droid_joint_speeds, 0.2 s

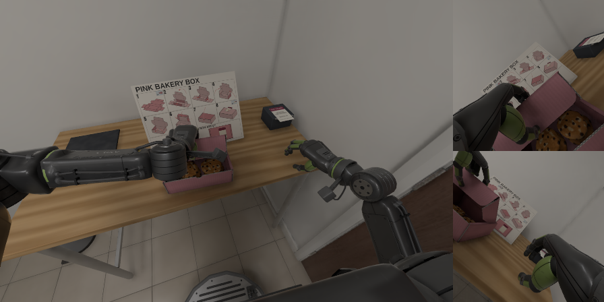R joints -17 30 27 135 54 -55 -10, 412 -315 986, 52 13 -84, 82 22 54, 35, tips 15 22 124, 24 72 125, 7 71 125, -10 40 67, -21 39 60. L joints 85 26 -94 120 23 -84 90, 500 6 1025, 39 -5 -92, -91 16 -40, 49, tips 16 -14 124, 24 -80 126, 6 -77 125, -10 -41 62, -21 -40 56. Torso joints 451. Base. Head -12 47. Camera 99 -19 1420, 67 -14 -73, -21 -98 0

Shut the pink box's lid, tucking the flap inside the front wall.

[-0.01, -0.01, 0.00, -0.01, 0.00, 0.01, -0.01, 0.64, 0.000, 0.000, 0.000, 0.000, 0.000, 0.000, 0.000, 0.000, 0.000, 0.000, 0.000, 0.000, 0.000, 0.000, 0.000, -0.33, -0.09, -0.55, 0.28, -1.25, -0.43, 0.44, 0.65, 0.000, 0.000, 0.000, 0.000, 0.000, 0.000, 0.000, 0.000, 0.000, 0.000, 0.000, 0.000, 0.000, 0.000, 0.000, 0.005, 0.000, 0.000, 0.00, 0.00, 0.00]
